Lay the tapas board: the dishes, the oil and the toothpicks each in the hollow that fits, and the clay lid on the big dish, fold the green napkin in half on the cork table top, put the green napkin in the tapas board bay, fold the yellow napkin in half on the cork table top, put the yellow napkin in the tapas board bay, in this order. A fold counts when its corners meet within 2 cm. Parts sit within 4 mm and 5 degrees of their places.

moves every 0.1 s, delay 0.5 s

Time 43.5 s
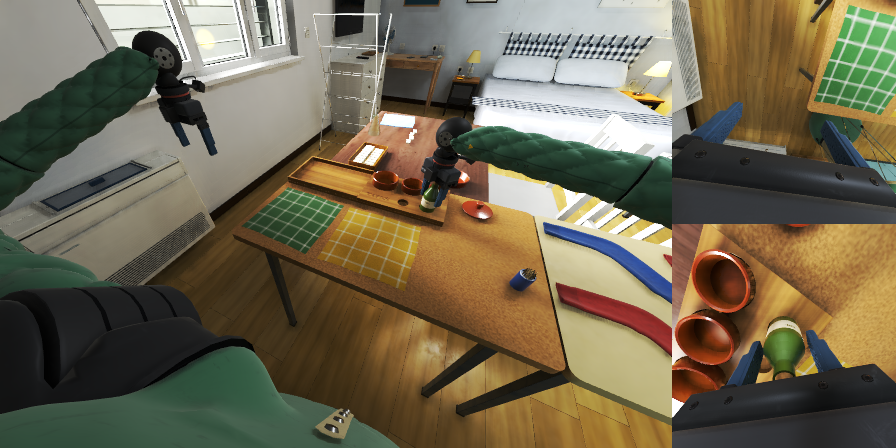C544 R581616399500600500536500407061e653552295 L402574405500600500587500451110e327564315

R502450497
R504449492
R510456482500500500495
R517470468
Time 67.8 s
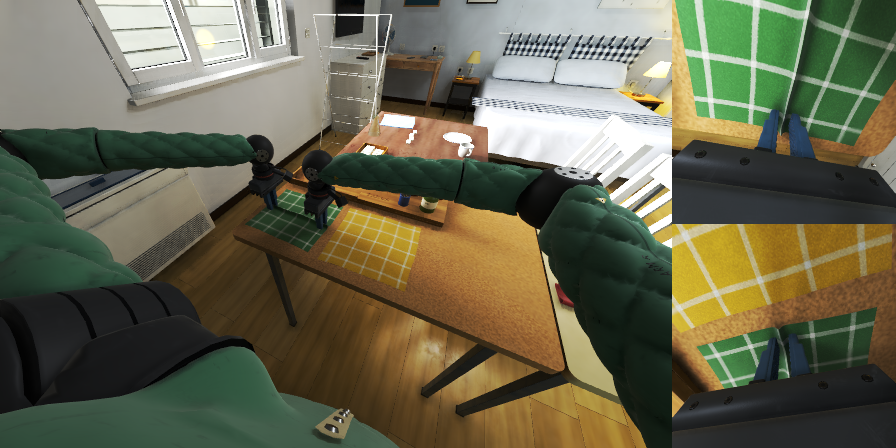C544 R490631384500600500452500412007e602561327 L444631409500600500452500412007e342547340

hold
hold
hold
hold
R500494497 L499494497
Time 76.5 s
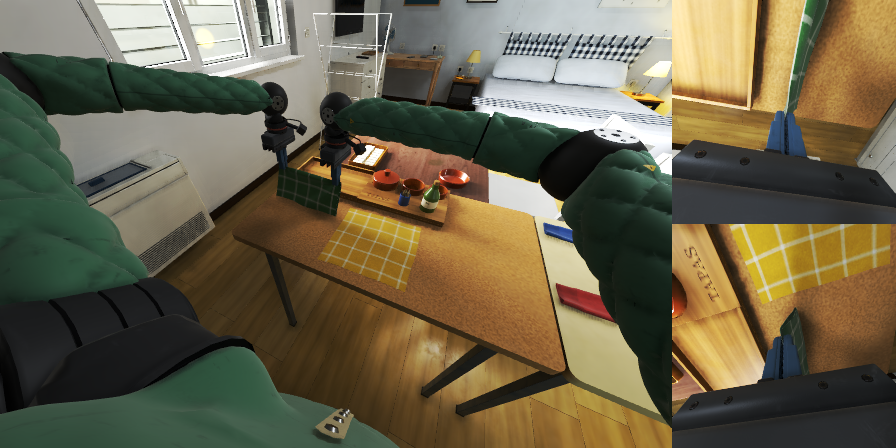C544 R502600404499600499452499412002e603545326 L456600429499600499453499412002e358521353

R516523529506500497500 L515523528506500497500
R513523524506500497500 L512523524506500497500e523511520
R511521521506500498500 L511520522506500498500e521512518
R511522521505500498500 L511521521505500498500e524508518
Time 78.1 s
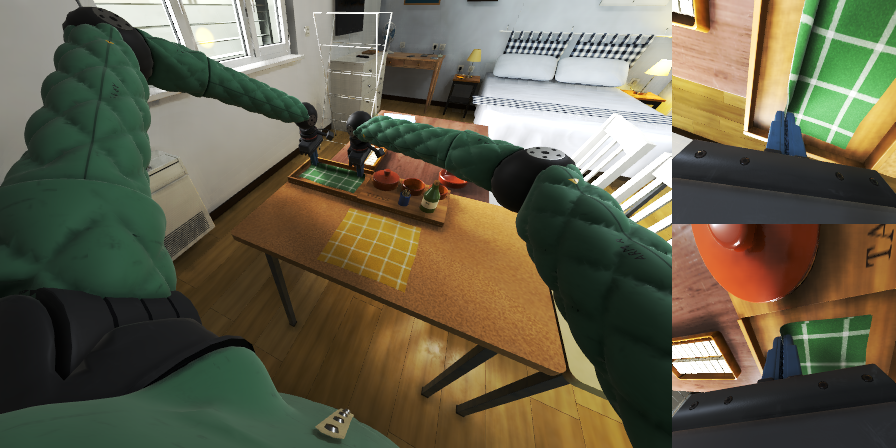C544 R528624450511597520456523413002e589554330 L480624474510597521457523413002e398512376

hold
hold
R500498498
R500496498 L500496498
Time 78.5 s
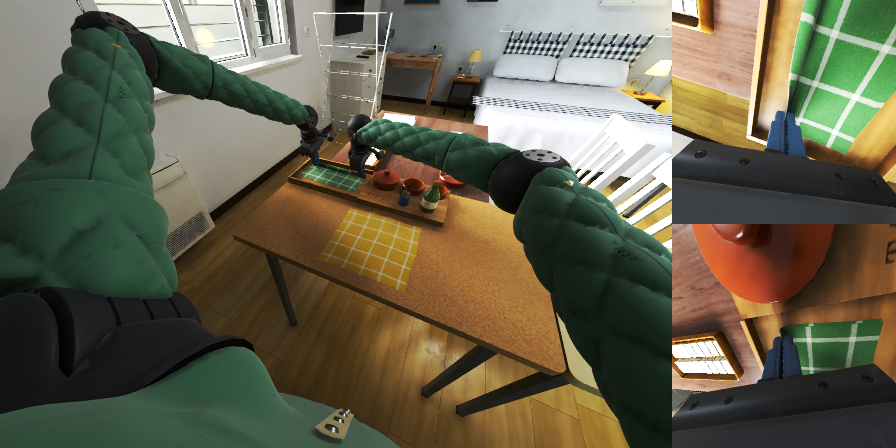C544 R529626452511597522456525414002e588555331 L481625475511597522457524413002e399513378

R501488500 L500488499
R501479501499500501500 L501479500500500501500
R500472499497500502500 L502473497498500502500
R500471496495500502500 L502474491495500502500
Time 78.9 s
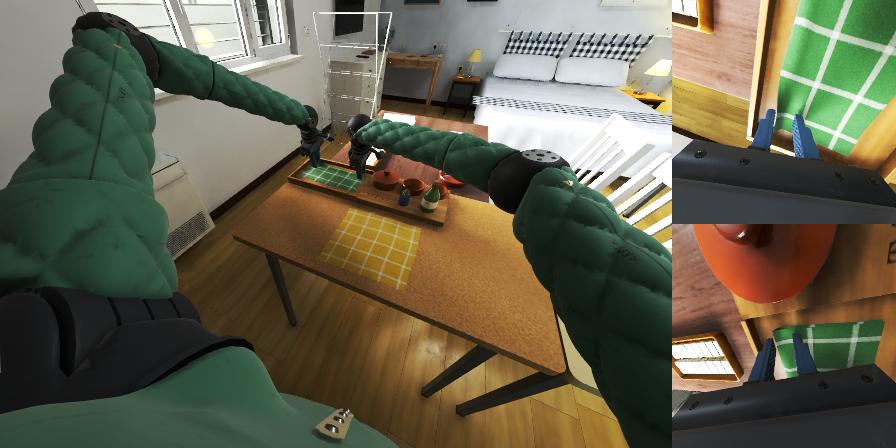C544 R529626452511597522456525413025e588555331 L481626475511597522457524413025e399513378

R501472493496500502500 L503481484495500502500
R502477489497500502517 L505489477497500502517
R506486476 L508494469498499502500
R509494464498500501500 L510496463498499502500
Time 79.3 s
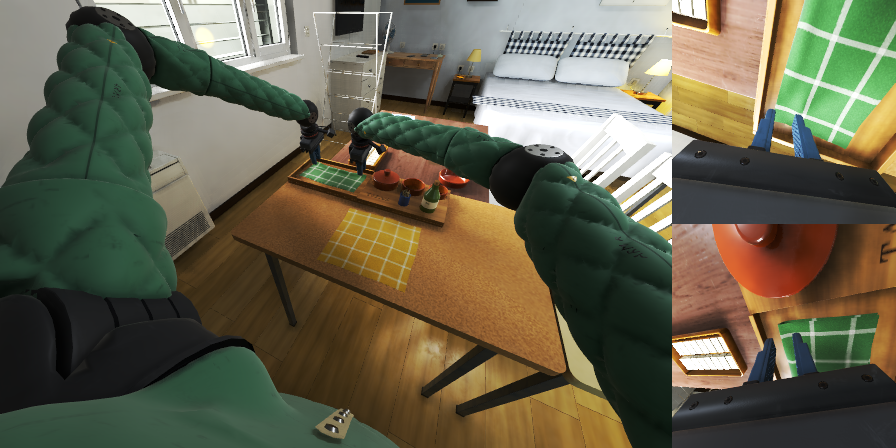C544 R529621452511597521456524413025e587553331 L481622475511597522457524413025e399512377

R513498455498500501500 L512497457497500501500
R514500451497499501500 L513498452497500501500
R514502448497499501500 L512500450497500501500
R513503447497500501500 L512500450498500501500
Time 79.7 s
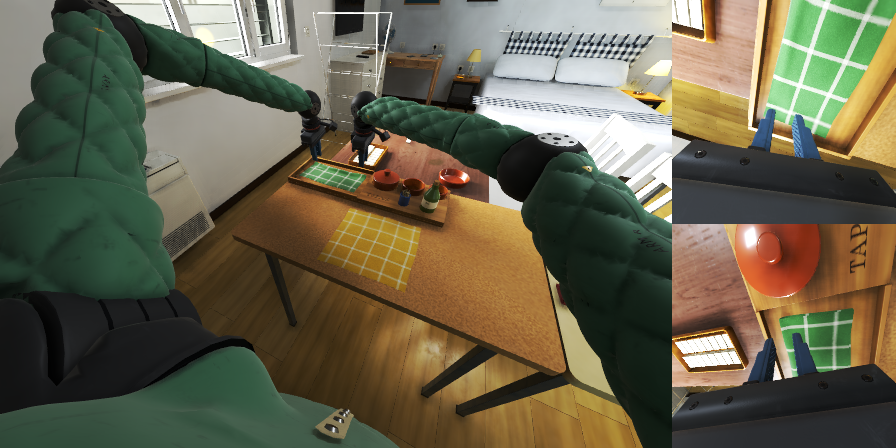C544 R529610449508599515456517412025e589548330 L483614468507599516456517412025e398508375

R513504448497500502500 L512500451498500501500
R513504448497500502500 L513500450497500501500
R514503448497500501500 L513501450497499501500
R514503449497500501500 L513500451497499501500
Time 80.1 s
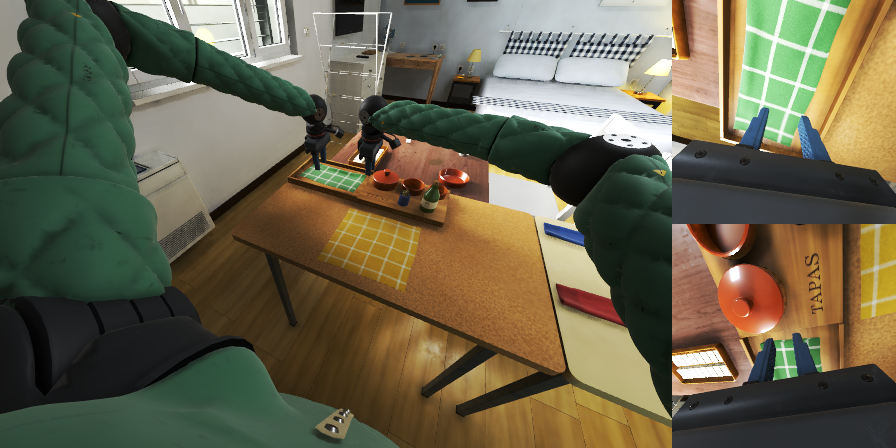C544 R534610430507599513456514411035e607546324 L488614449505599512456513411042e395503372

R513503449497500501500 L513500451497500501500
R513503448497500501500 L513500451
R514503448497500501500 L513500450498500501500
R514503449497500501500 L513500451497500501500
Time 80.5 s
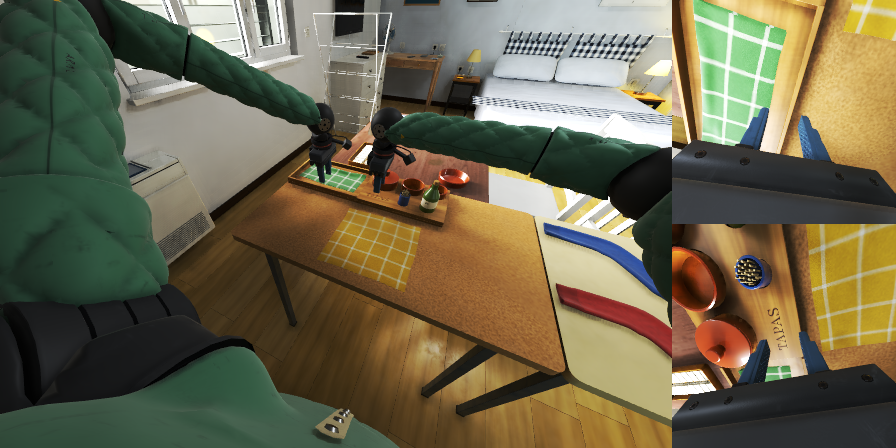C544 R540612408504599510456511411042e626546315 L493615428504600509456510411042e393498369

R513504449497499501500 L513500451497500501500
R513505449497499501500 L513501452497500501500
R513505452497500501500 L512503454498500501500
R511507456497500501500 L511505457498500501500
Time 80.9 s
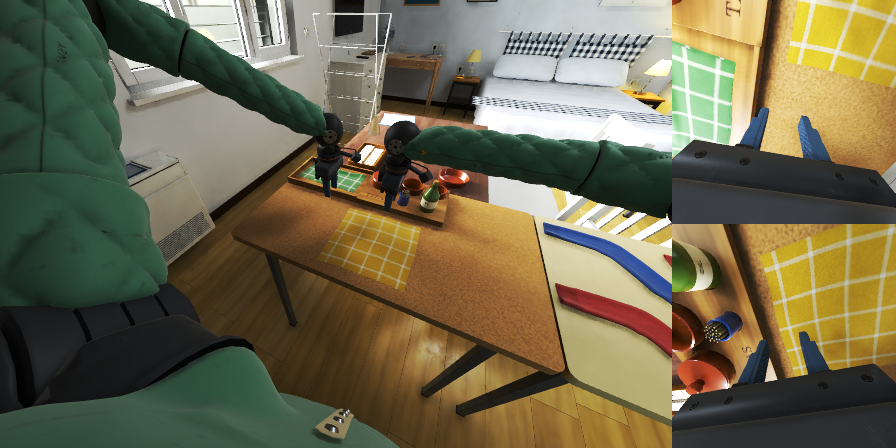C544 R544613389503600507456508411042e640547305 L497616410503600507457507410042e394494368

R508510467498500501500 L508507469498500501500
R504512481 L505509483
R502509492 L502509493
R500506497499500500500 L500506497
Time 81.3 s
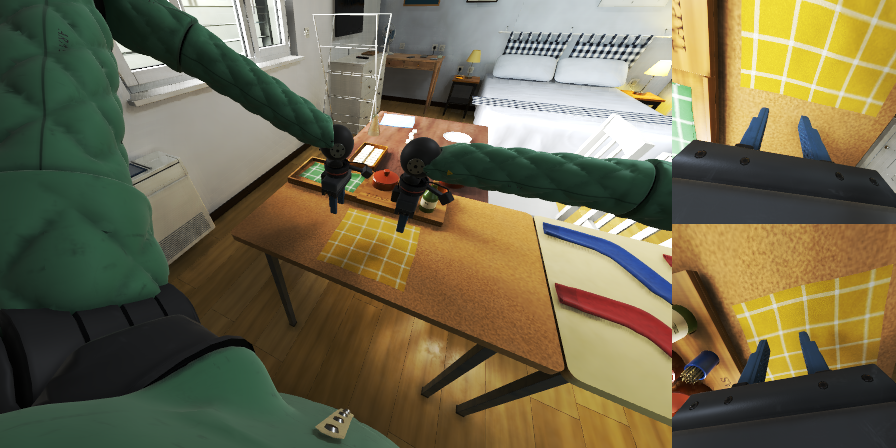C544 R551615365502600503457504410042e652549294 L503617387501600503457503410042e399490368

hold
hold
hold
hold
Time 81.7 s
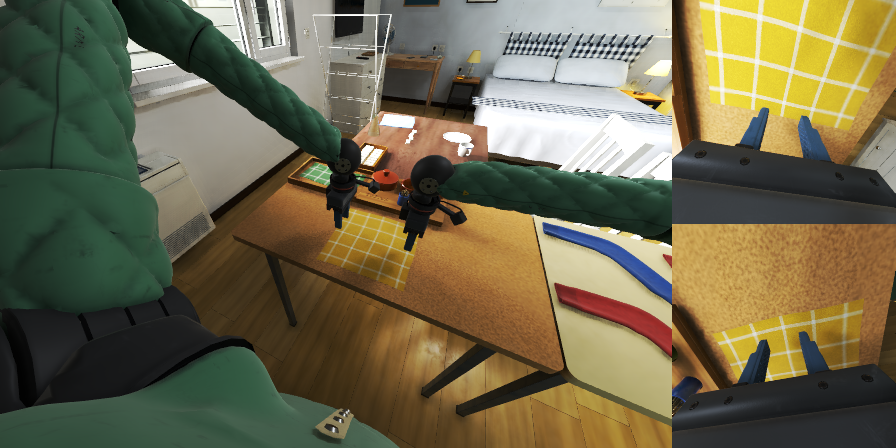C544 R553620354501600501457501410042e659552287 L506620376500600501457501410042e405488370

R500506499500499501500 L500506499500499500500
R500514500 L499513499499499500500
R500518500 L499517499
R500516500e497509503 L500516499
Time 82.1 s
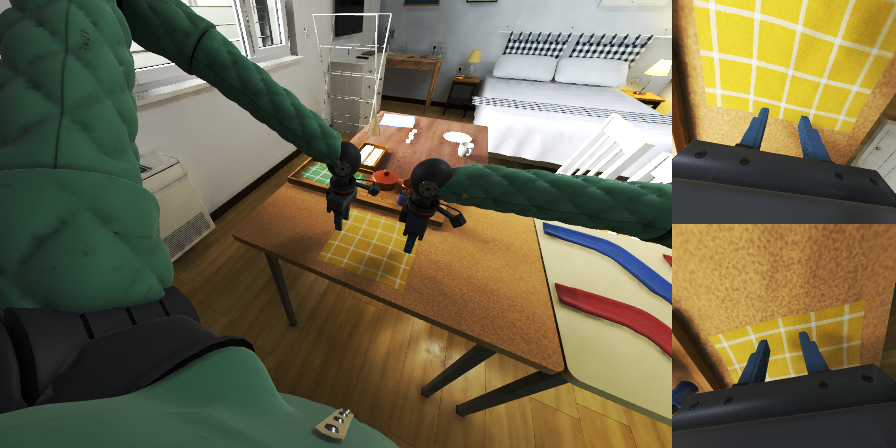C544 R553621353501600500457501410042e659553287 L506622376500600501457501410042e406489371

R500513499 L500513498
R500510499 L500509498
L500505498
hold
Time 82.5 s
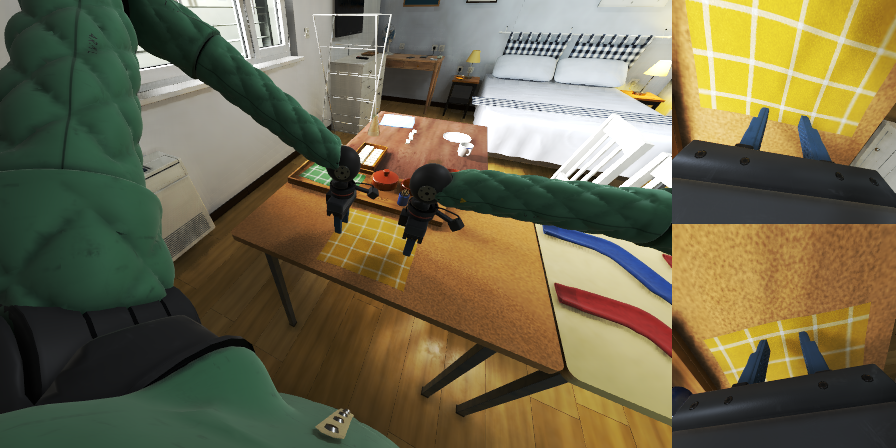C544 R553626354500600500457500410042e659555287 L506626376500600500458500409042e407490372

R500501499
R500501499500500500490 L500501499500500500490
R500501499500500500490
R500501499500500501490
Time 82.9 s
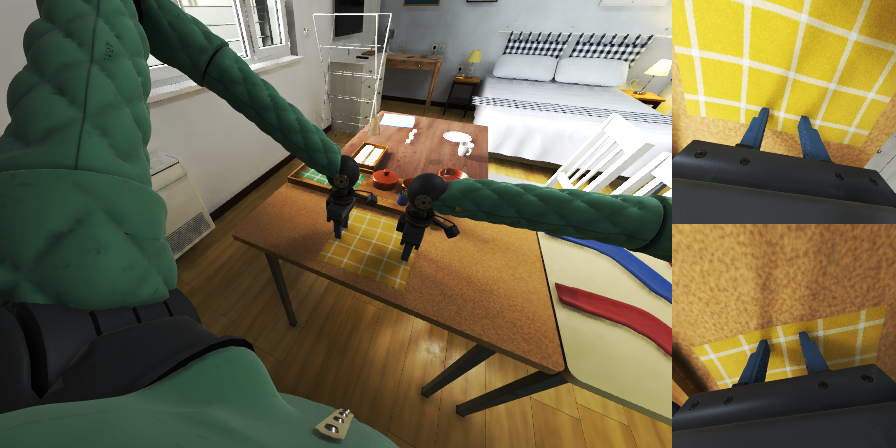C544 R553631354500600500457500410042e659557287 L506631376500600500458500409042e410493374

R501501499
hold
R501501498500500500500
R501501498500500500492 L500501499500500500490
L500501499500500500490
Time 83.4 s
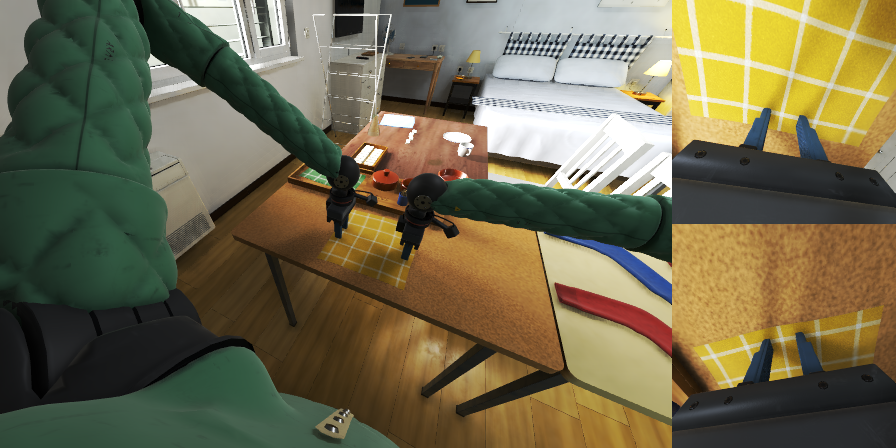C544 R553631354500600500457500410032e658557288 L506631376500600500458500409033e410493375

hold
R500501499
R500501499500500500490 L500501499499499500492
R500501499500500500490
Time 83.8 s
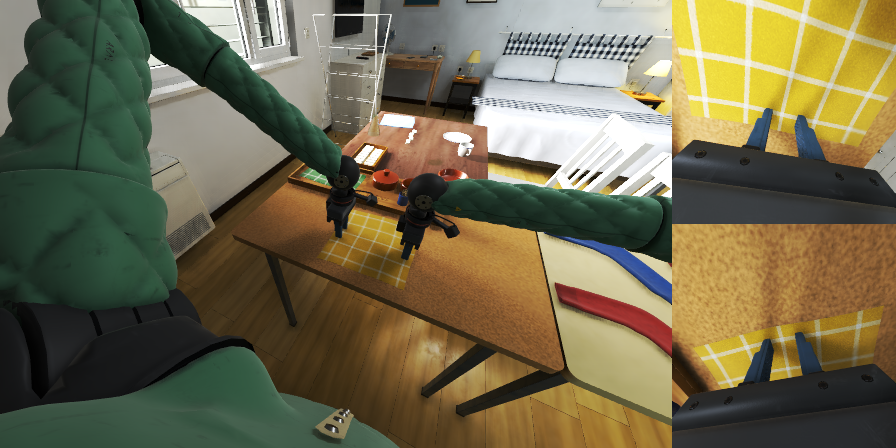C544 R553631354499600500458500409032e659558287 L506631376500600500458500409033e410493375

L500501498500500500500
hold
R501501498500500500494 L499501498500500500492
hold
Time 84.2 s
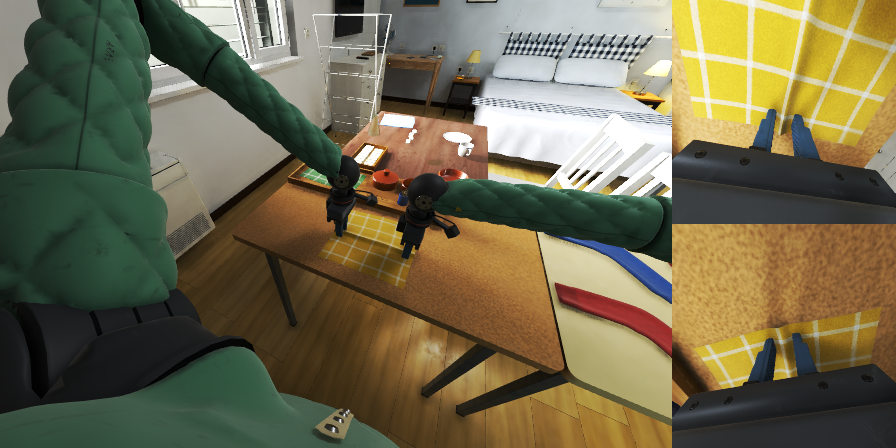C544 R553631354500600500458500409025e659558287 L506631376500600500457500409023e410493375

R501501499500500500494 L500501498499500500503
hold
R500501499500500500495 L500501498500500500495
hold
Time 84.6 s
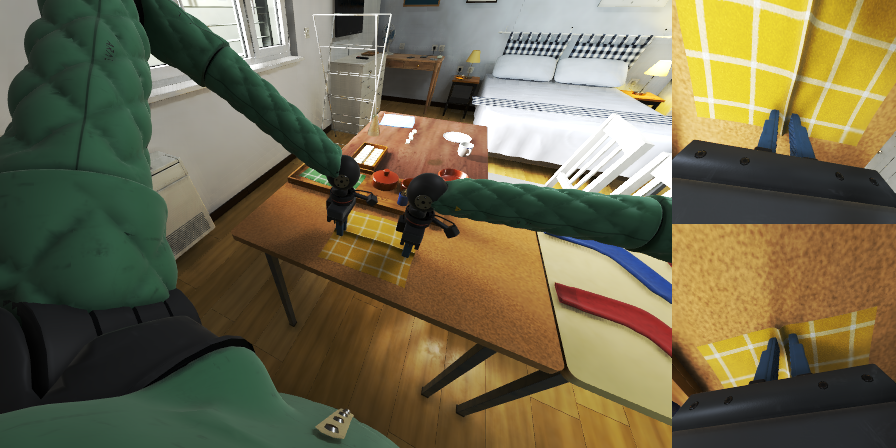C544 R553631354500600500458500409015e659557287 L506631376500600500458500409016e410493375

hold
hold
hold
hold
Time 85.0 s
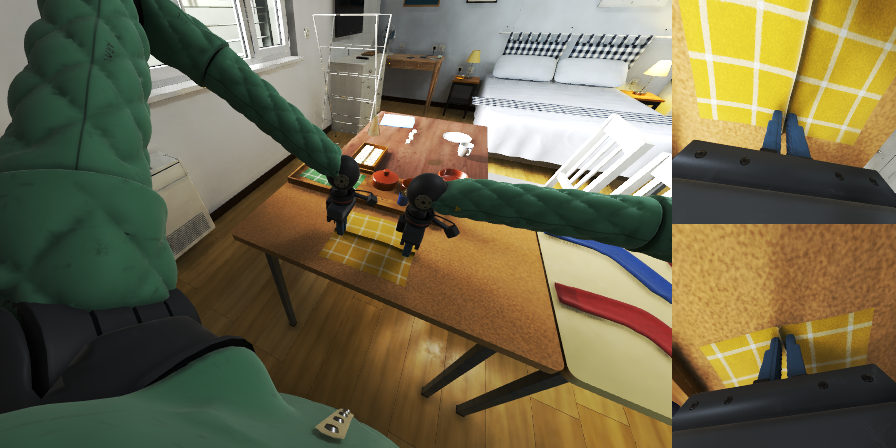C544 R553631354500600500458500409008e659557287 L506631376500600500458500409008e410493375

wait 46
R500493497 L499493498
R499484495 L498484496
R497473491 L497473491
R495466486 L495466486
R493462482 L493462481
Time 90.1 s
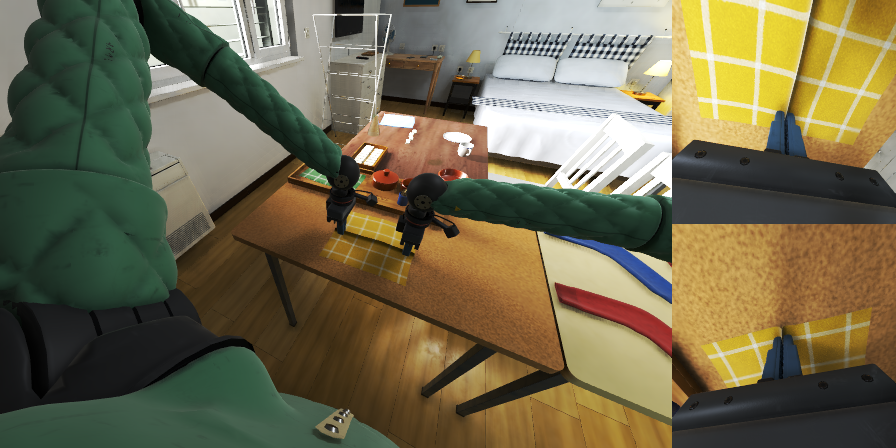C544 R553631354500600500458500409002e659557288 L506631376500600500458500409002e410493375

R492463479 L491462479
R491462478e501479498 L490462478
R491464477 L490464477
R492467479 L492467479500499501500
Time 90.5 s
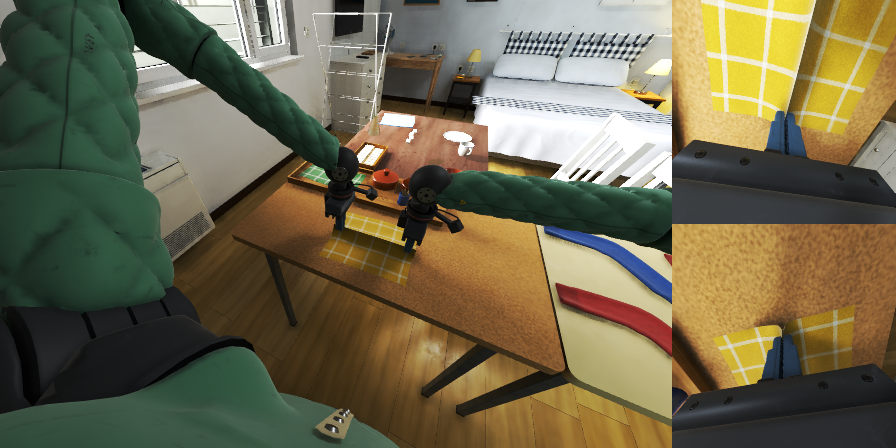C544 R552623351500600500458500409002e659554286 L504623373500600500458500409002e406490371

R493471482500499500500 L494471482501499500500
R497482491502499499500 L497482492502500499500
R502495503504500498500 L502495503504500499500
R508509515505500497500 L507509515505500498500
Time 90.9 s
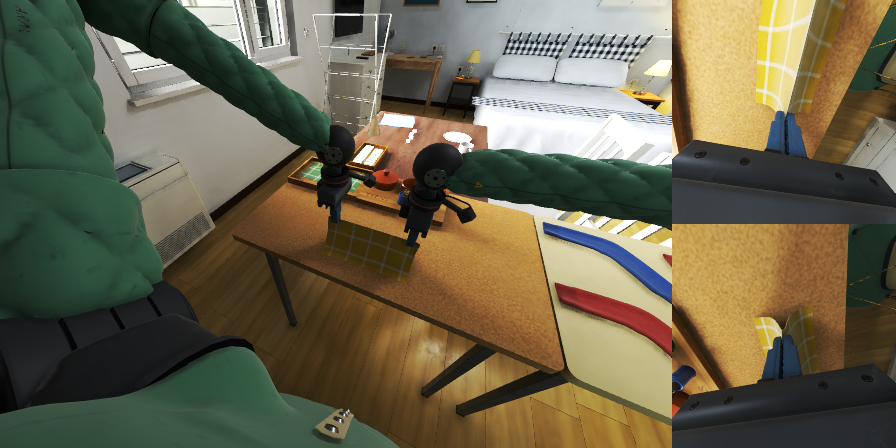C544 R549609344500600501458500409002e660545286 L501609366501600500458500409002e396483363

R512520523506500497500 L511519523506500497500
R513525526507500497500 L512525526507500497500
R512525525507500497500 L512525525507500497500
R511523523507500498500e498512503 L511523523507500497500
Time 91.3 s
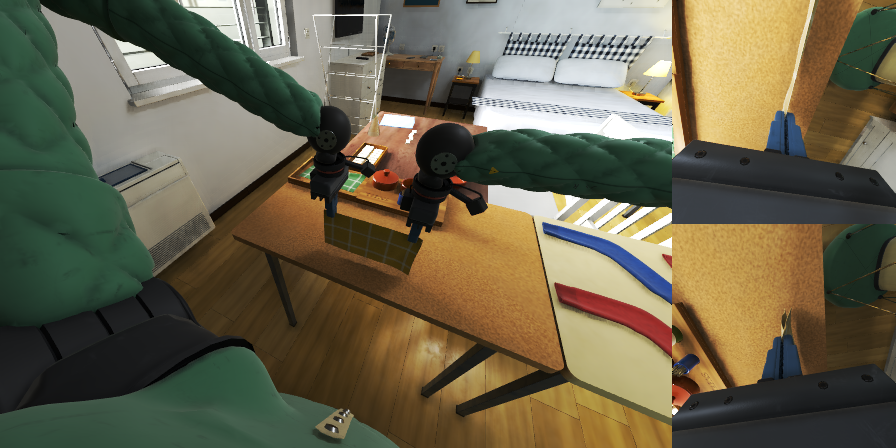C544 R546597338501600503458503409002e660538285 L499597360502600502458503409002e388479356

R510520520506500498500 L510520521506500497500
R510519520506500498500 L509519520506500498500e515518519
R509520520505500497500 L509519520506500498500e506531521
R509520520505500497500 L509520520506500497500e506530520
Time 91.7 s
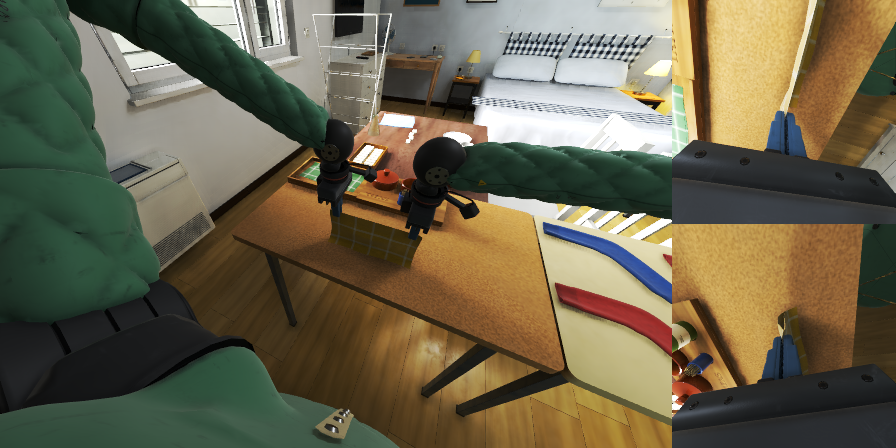C544 R551606348505599512459513410002e660541285 L503606370505599511459512410002e394480360

R509519520506500498500 L509519520505500497500e512521517
R511519520506500498500 L510519520505500497500e517517516
R510518518505500498500 L510518519506500498500e517516515
R508516516505500498500 L509516517505500498500
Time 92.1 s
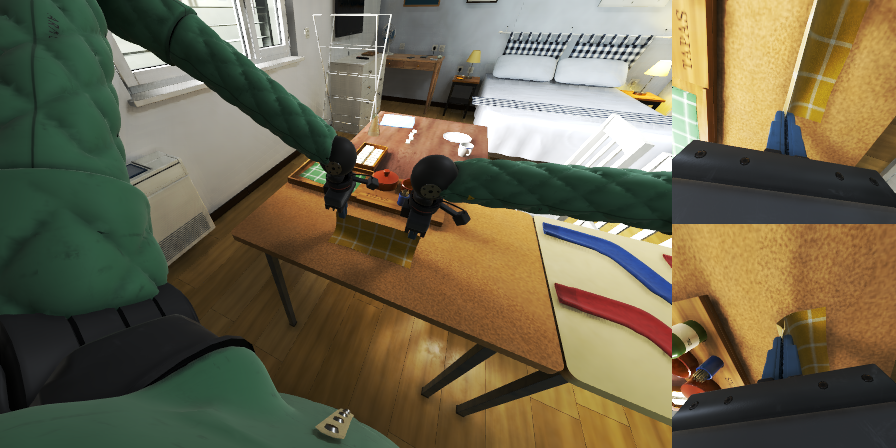C544 R555614357508598519459520411002e660546286 L507615379508598518459520411002e401485366

R507513514505500498500 L507513514504500498500
R504507508 L504507508
hold
R500499498 L500497498501500500500
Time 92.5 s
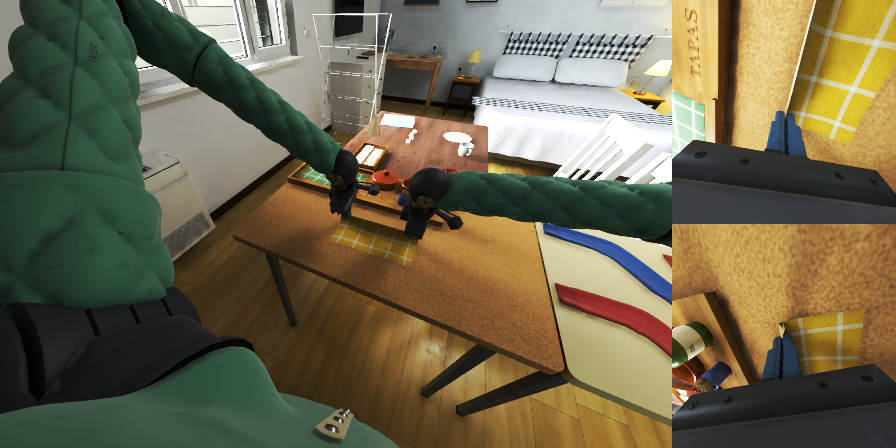C544 R559624366512596526460528413002e659550287 L511624388512596525460528413002e404494373

R500495498500500500523 L500494498501500500523
R500494498 L500494498
R501494498499500501536 L500493499499500501536
R501491499494500503500 L500490500494500503500
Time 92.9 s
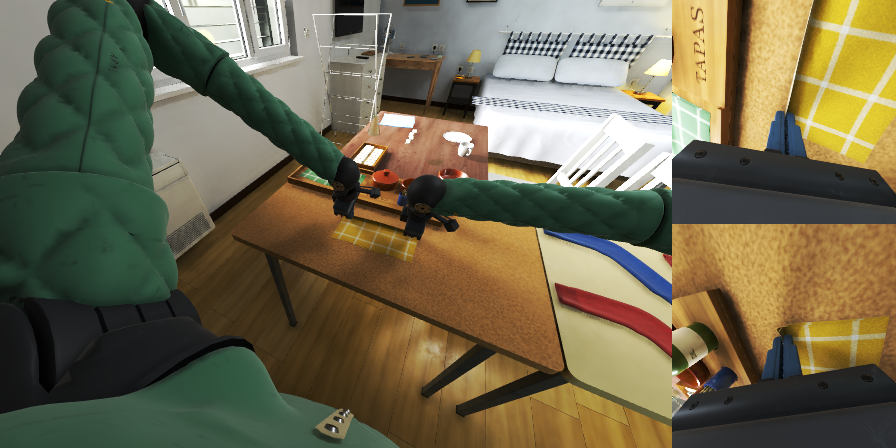C544 R562629372514594531461534415002e658553288 L514630394514594530461534414002e408498376

R501488500489500505500 L501487501489500505500
R501487502486500507500 L502487502486499506500
R502488504484500507500 L503488503484500507500
R503490505485500507500 L503490504484500507500
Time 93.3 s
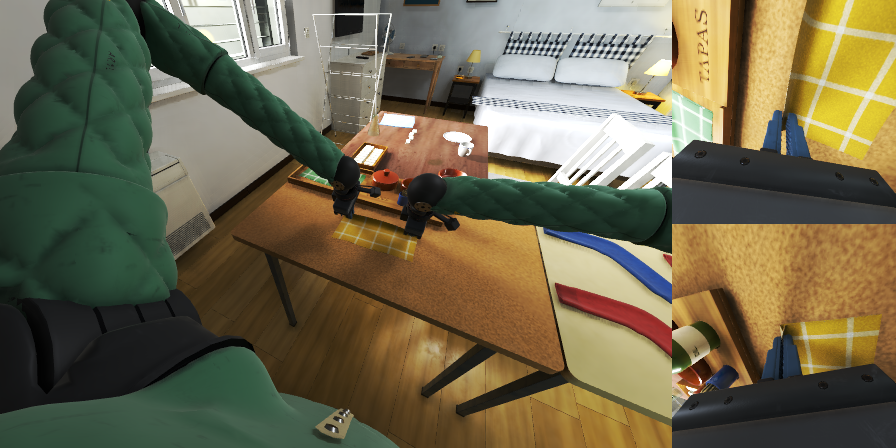C544 R562628372514594531461534415002e658552288 L514628394514594531461534414019e407497376

R502492504487500507500 L502492504486500506500
R501494502492500504500 L502495502492500504500
R500497500497500501500
R500498498 L500497498500500500500
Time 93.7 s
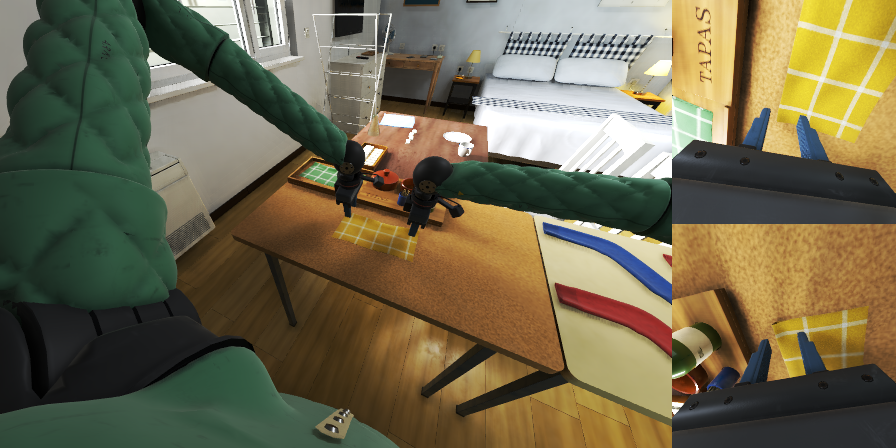C544 R562624373506599515459516410038e658551288 L514624395506599514459516410038e410493374

hold
R501500499 L500500499
R501507500500499500500e497503504 L501506499
R502513501e496507504 L502512499500499500500e508508507
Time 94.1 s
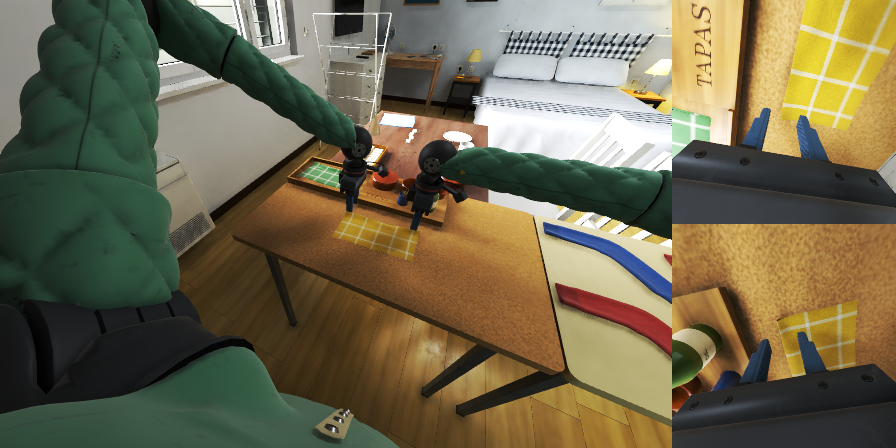C544 R563621375499600499458499409038e656552290 L515622397499600498459498409038e413494375

R501516501501499499500 L502515499e512512510
R501516500 L502516499
R500514499 L501514499
R501510498500500500497 L500509498501500500497
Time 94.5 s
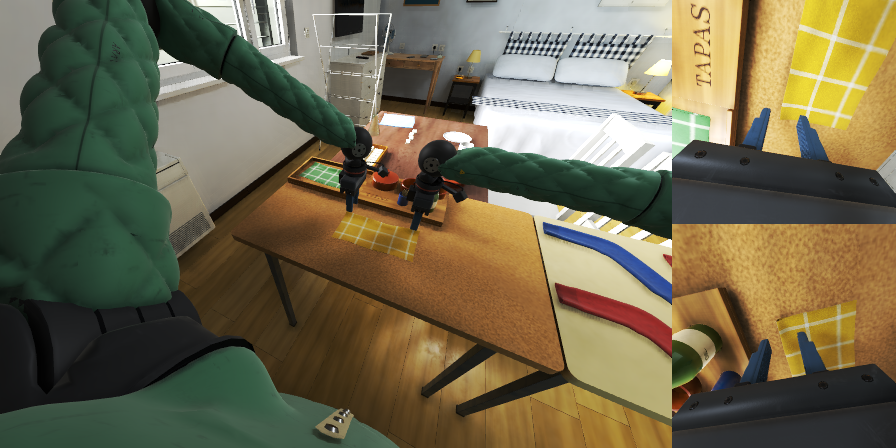C544 R563622375499600498458498409038e656552290 L515622397499600498459498409038e413494376

R500504497 L500504497
R499500495500500500490 L499500495500500500490
R499501495 L498500495
R499501496500500500492 L498500495500500500492
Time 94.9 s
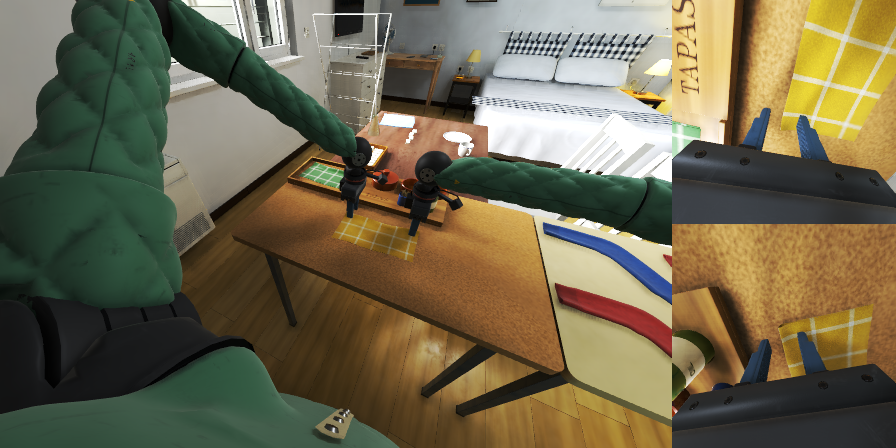C544 R563629375500600499460499409038e655555291 L516629397499600498459498409038e416497378

R498501494 L498500495
R498501495 L499500495
R499501496 L499500496
L499500497
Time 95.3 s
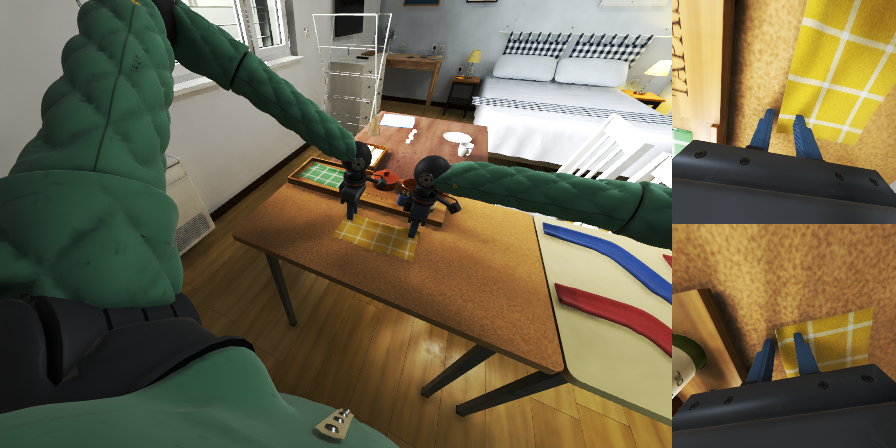C544 R563631375500600499460499408028e655556291 L515631396499600498459498409028e417498379

hold
R500501498500500500494 L499500498500500500494
hold
L500500498
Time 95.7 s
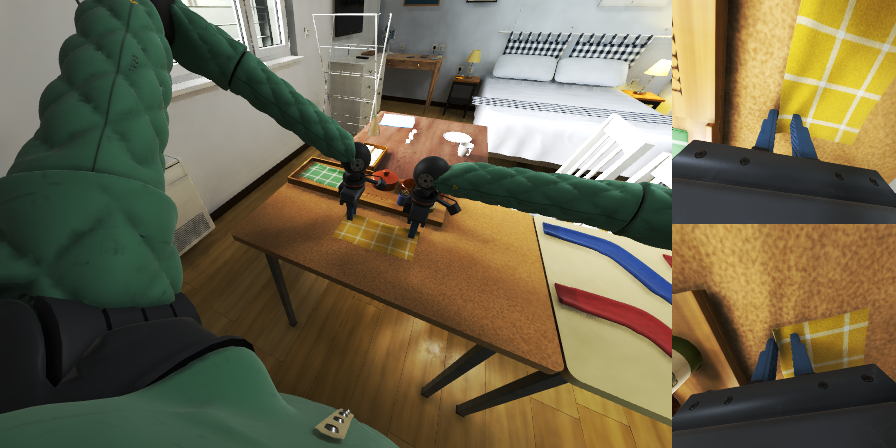C544 R562631373500600498460498409019e655556291 L515631395499600498459498409020e416498379

hold
hold
hold
R500499498 L500498498
R500496498 L500495498
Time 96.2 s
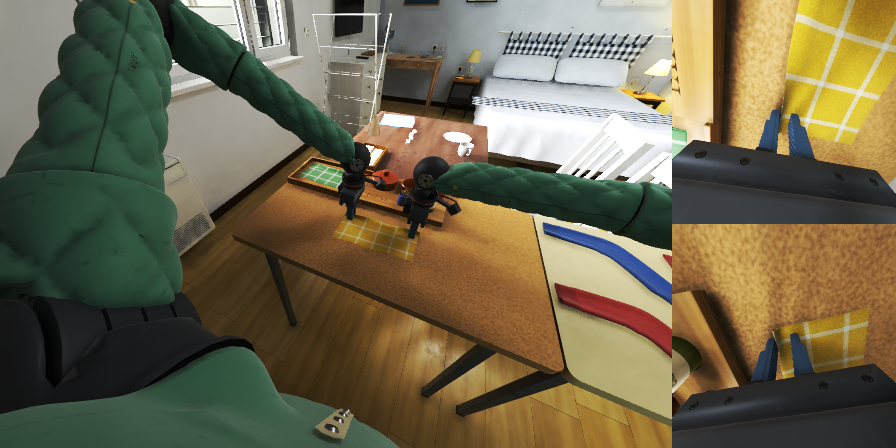C544 R562631373500600498460498408016e655556291 L515631394499600498459498409014e416498379

R500494498 L500494499
hold
L500497498
R501498499500500500487 L500498498500500500486
hold
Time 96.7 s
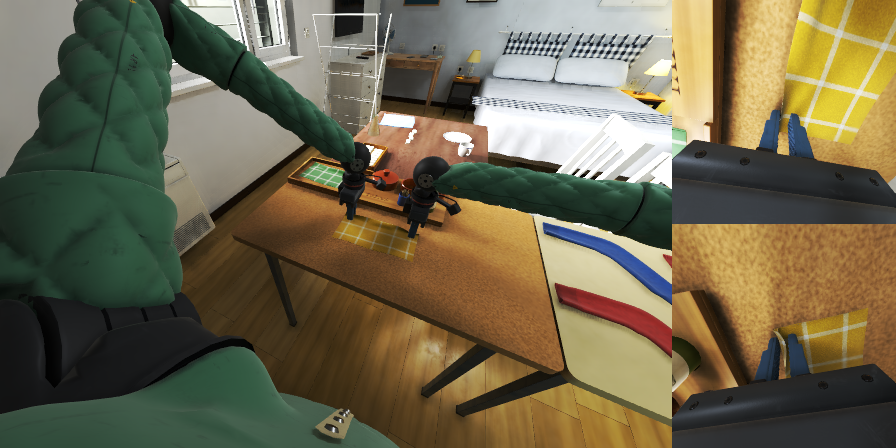C544 R562631373500600498460498408014e655556291 L515631394499600498459498409014e416498378

hold
R500499499
hold
hold
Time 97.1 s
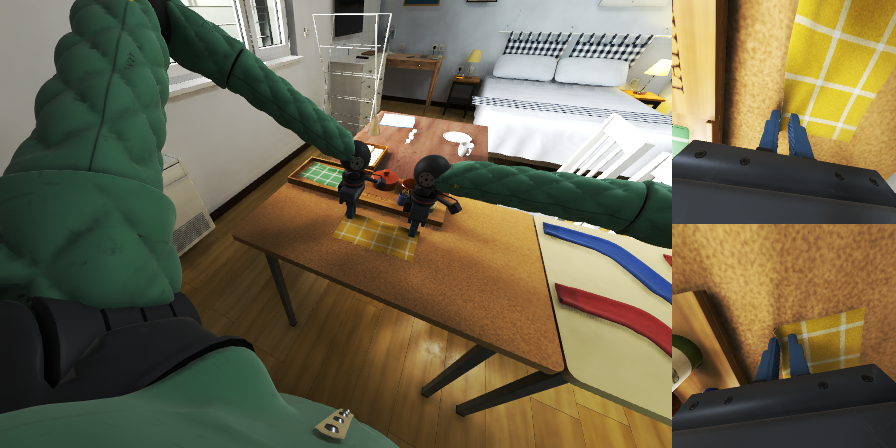C544 R562630373500600498460498408013e656555290 L515630394499600498459498409014e415497378

R499491500 L499490500
R497482501 L497481502
R494471503501500500500 L495471503
R493463504 L493463504
R492456505 L493456505
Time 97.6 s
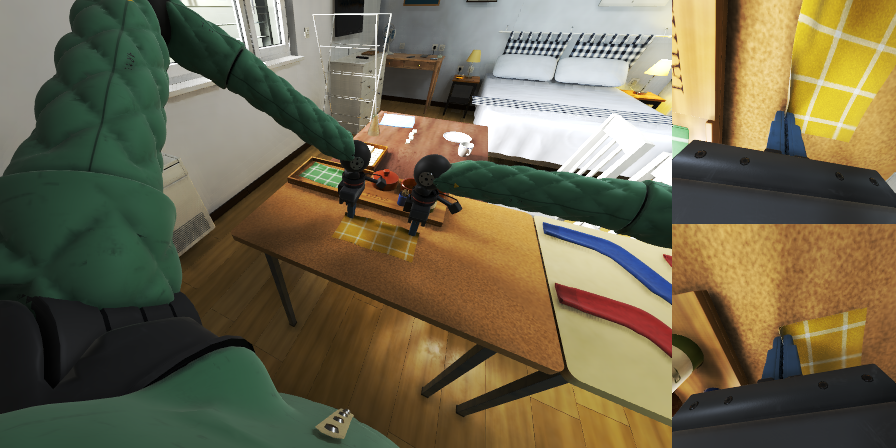C544 R562629373500600498460498408002e655555291 L514630394499600498459498409002e415497378

R491454506 L492453506
R487455509 L487454510
R482460513500501500500 L482460515501500500500
R475469520 L475470521501501500500
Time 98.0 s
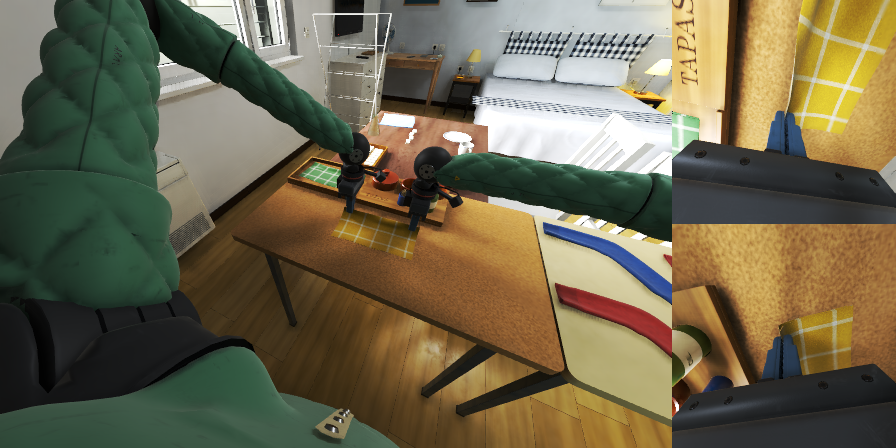C544 R561623374500600499460499409002e655552291 L513623395499600498459498409002e411495375

R468479525e466491529 L469479526
R465489527501501500500e463496530 L466489529
R464494528e461500530 L465495529500501500500
R464497528501501500500 L465496529
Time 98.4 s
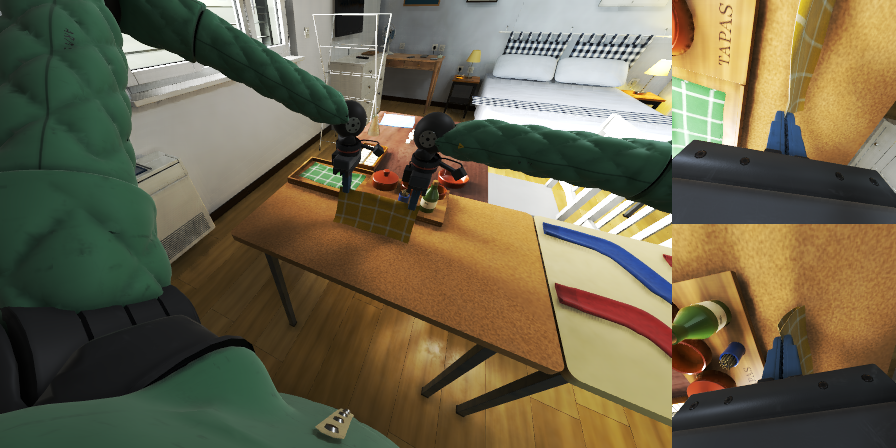C544 R557606377500600499460499409002e651543295 L510606398500600498459498409002e401489369

R463497529 L464496530
R464497528501501500500 L464497529501501501500
R464497528 L464497530
R464497528502501500500 L465497530502501500500
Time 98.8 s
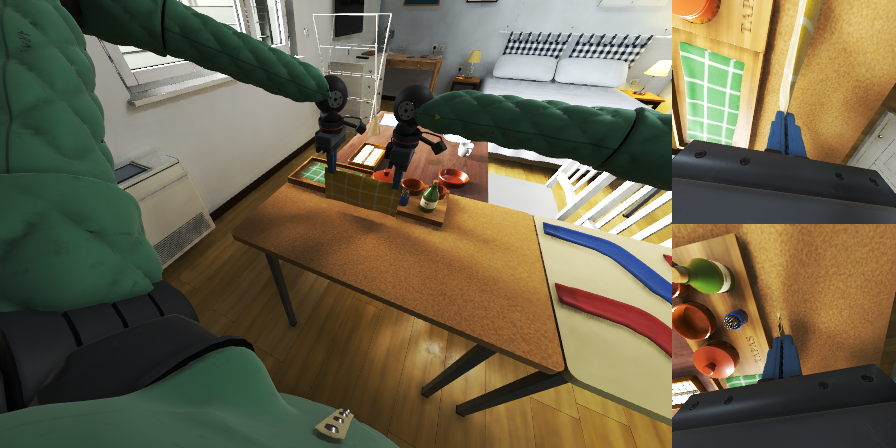C544 R544594388500600499458499409002e639537305 L496594410500600499458499409002e388492363

R466499530 L467498531
R476506533503501499500 L475505534502500499500
R488514536505501498500 L487514537504501499500
R501521536506500498500 L501521536506501498500
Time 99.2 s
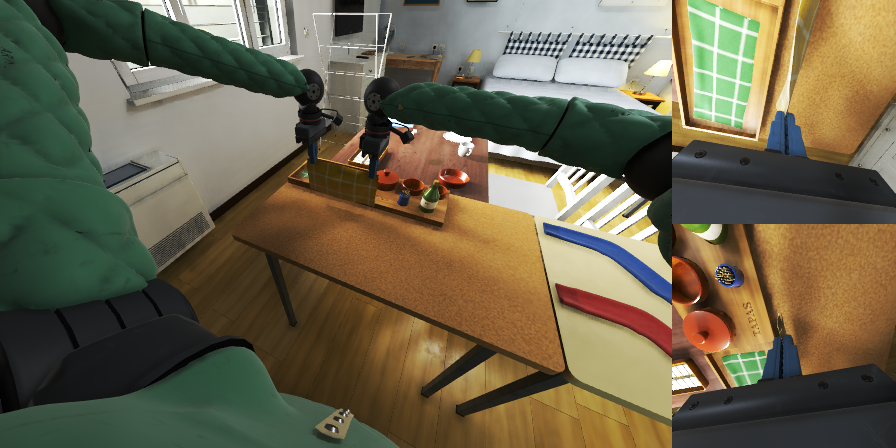C544 R528594401500600499457499410002e622537317 L481594424500600499457499410002e379498360

R511523531506500498500 L511523531506500498500
R515523527506500498500 L514521526506500498500
R514520524506500498500 L514519523506500497500
R513519522505500498500 L513518522505500497500
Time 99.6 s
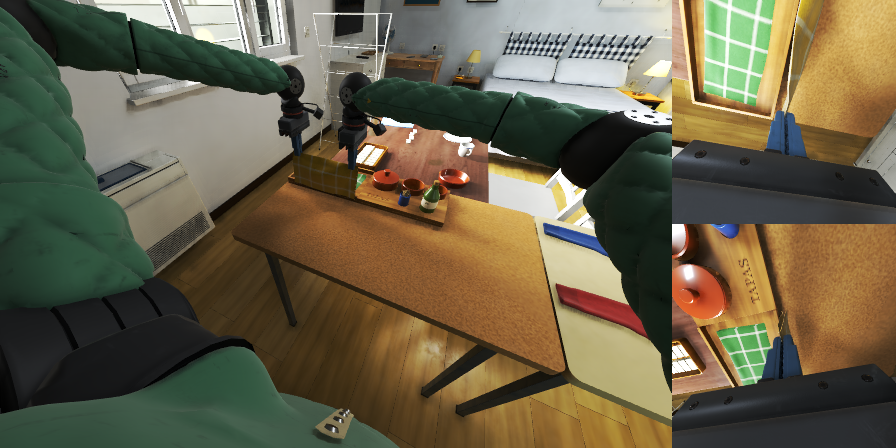C544 R514595415501600500456501410002e605538325 L468595438501600500456501410002e374503359

R512519522505500498500 L512519522505500498500
R513520522505500497500 L513519521505500498500
R513520522505500497500 L514519522505500498500
R512518522505500498500 L513518522505500498500
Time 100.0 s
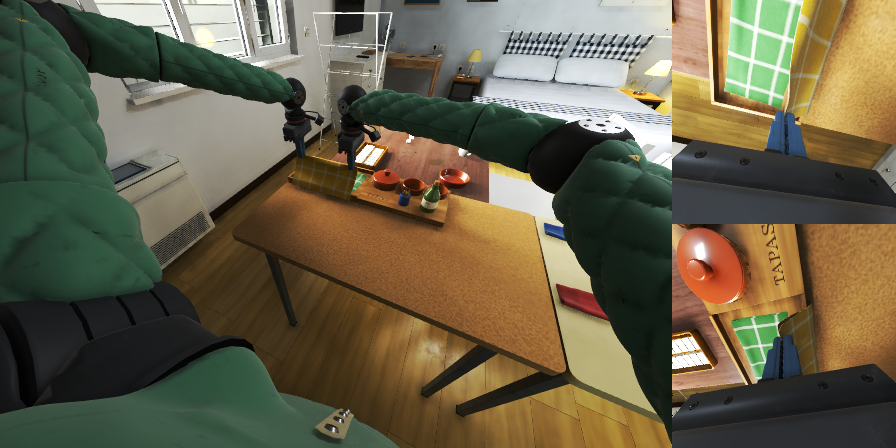C544 R516604429504600508456509411002e597542328 L470605452504600507456508411002e381505365

R512518521505500498500 L512517521505500497500
R511516519504500498500 L510516519504500497500
R508512515504500499500 L509513515504500498500
R505506508503500499500 L506506507
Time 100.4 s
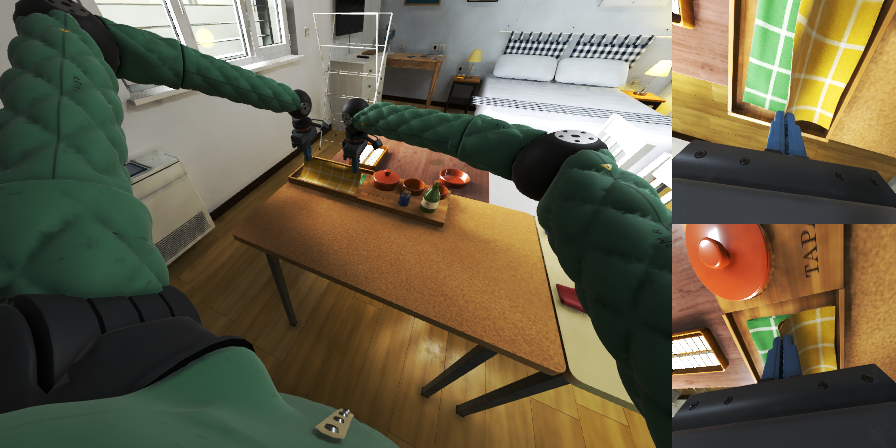C544 R522614440507599514456516412002e593547329 L475614463507599514456515412002e389509371

L502499501
hold
hold
hold
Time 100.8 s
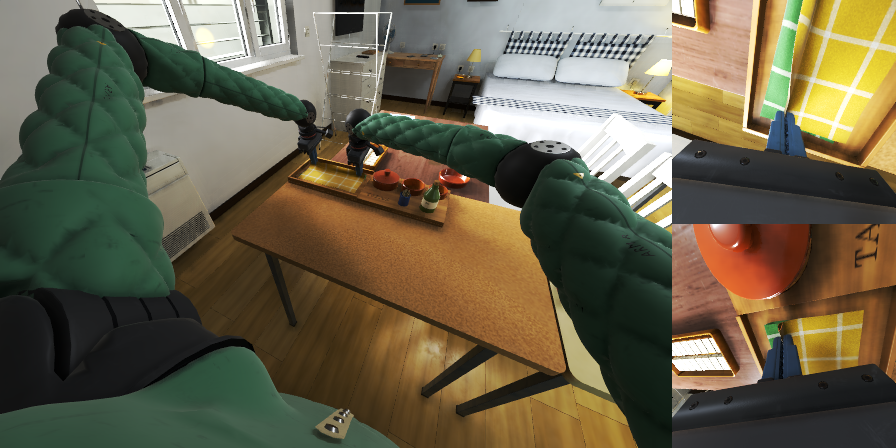C544 R526621448510598519457522412002e588552331 L479621472510598519457521412002e396513376

R501499499
hold
hold
R500498498500500500523 L500497498500500500523
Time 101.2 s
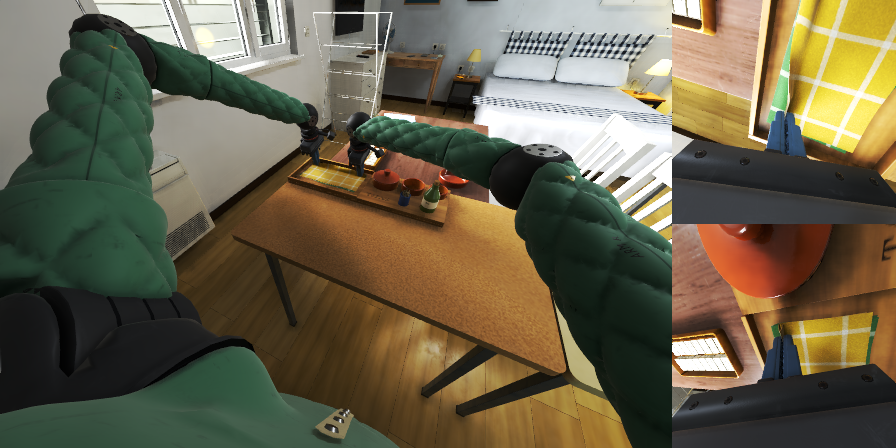C544 R528624452511597522457525413002e587553331 L481624475511597522457524413002e398514377

hold
hold
hold
R501496499 L500496499
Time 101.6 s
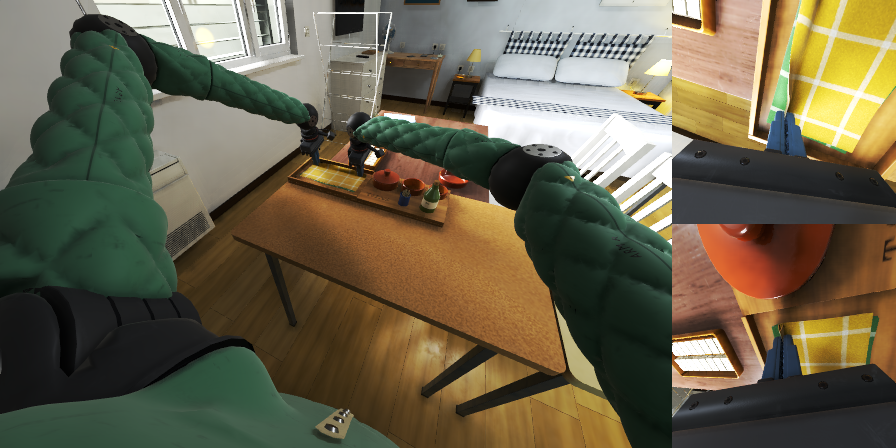C544 R528624452511597522457525413002e587553331 L481624475511597522457524413002e398514377

R501488500 L501488500
R501479500 L501479500500500501500
R500473497497500502500 L499473498497500502500
R500471491495500503540 L496471493495500502540
